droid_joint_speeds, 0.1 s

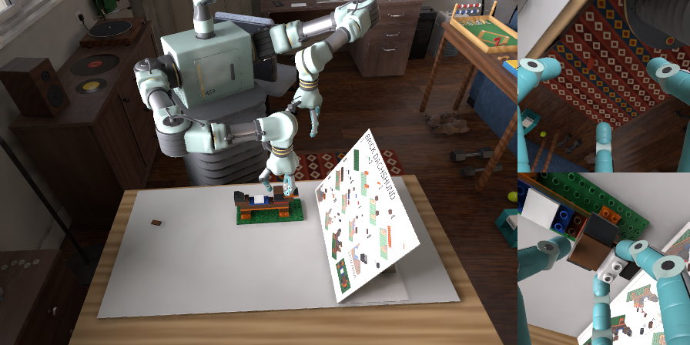R joints 90 10 -92 85 -121 104 157, 511 14 132, -1 3 -100, 43 90 2, 44, tips 0 -43 145, 23 9 150, -20 9 150. L joints 121 49 -116 136 -103 88 -75, 347 211 198, 0 -1 -100, -65 -76 1, 90, tips 0 53 147, 46 -27 147, -46 -26 146. Torso joints 351. Base. Camera 1156 -381 906, -66 32 -68, 48 88 -5

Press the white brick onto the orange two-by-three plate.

[-0.02, 0.00, -0.01, 0.00, -0.01, -0.01, 0.01, 0.80, 0.000, 0.000, 0.000, 0.000, 0.000, 0.000, 0.000, 0.000, 0.000, 0.00, 0.00, 0.00, 0.00, 0.00, 0.00, 0.00, 0.37, 0.000, 0.000, 0.000, 0.000, 0.000, 0.000, 0.000, 0.000, 0.000, 0.000, 0.000, 0.000, 0.00]
